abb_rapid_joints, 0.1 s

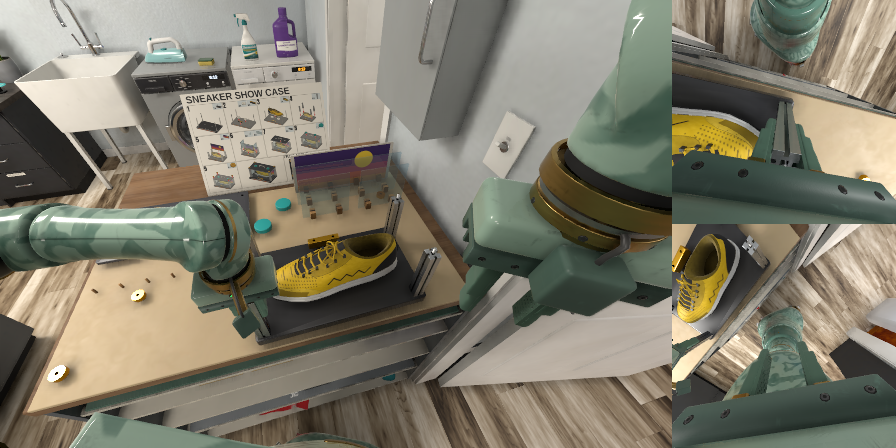R joints 120 37 -82 136 157 -111 147, 261 -122 1187, 0 0 -100, -17 -99 0, 38. L joints 71 52 -80 139 112 -116 -32, 300 184 982, 0 0 -100, -41 91 0, 24. Torso joints 379. Base. Head 9 47. Camera 130 11 1415, 67 10 -73, 15 -99 0
T_ROB_R: MoveAbsJ [119.9,37.4,-82.0,136.3,156.8,-111.4,146.6], vmax, fine, tool0;
T_ROB_R: g_MoveTo 37.8;
T_ROB_L: MoveAbsJ [70.8,51.8,-80.5,139.3,111.6,-116.3,-31.5], vmax, fine, tool0;
T_ROB_L: g_MoveTo 23.9;
Set_torso [378.9];
Set_base [0.0,0.0,0.0];
Set_head [8.6,47.1];

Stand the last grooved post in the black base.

T_ROB_R: MoveAbsJ [120.0,37.3,-82.0,136.2,157.0,-111.5,146.5], vmax, fine, tool0;
T_ROB_L: MoveAbsJ [70.5,51.9,-80.5,139.2,111.3,-116.1,-32.0], vmax, fine, tool0;
T_ROB_L: g_MoveTo 0.0;
Set_base [0.0,0.2,0.0];
